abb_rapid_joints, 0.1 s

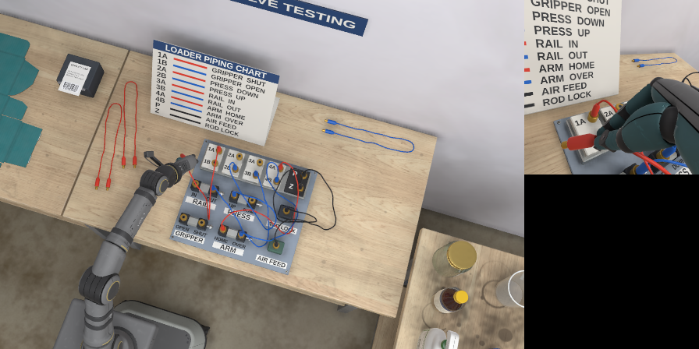R joints -11 33 -20 67 -5 40 62, 675 -44 174, 34 26 -90, 61 -79 0, 0, tips 11 34 106, 14 43 105, 5 37 57. Torso joints 495. Base. Camera 178 -419 1957, 28 7 -96, 30 -95 2
MoveAbsJ [-10.7,32.9,-19.9,67.2,-5.4,39.8,61.7], vmax, fine, tool0;
g_MoveTo 0.0;
Set_thumb [11.1,33.9,105.7];
Set_index [14.0,42.9,105.4];
Set_middle [5.2,37.1,56.8];
Set_torso [495.3];
Set_base [0.0,0.0,0.0];

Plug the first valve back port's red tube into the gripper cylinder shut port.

MoveAbsJ [-12.1,25.5,-22.4,74.9,-16.0,51.0,59.2], vmax, fine, tool0;
Set_thumb [13.1,44.9,102.7];
Set_index [15.6,33.8,102.0];
Set_middle [5.2,37.1,56.9];
Set_base [-0.1,-0.2,0.0];
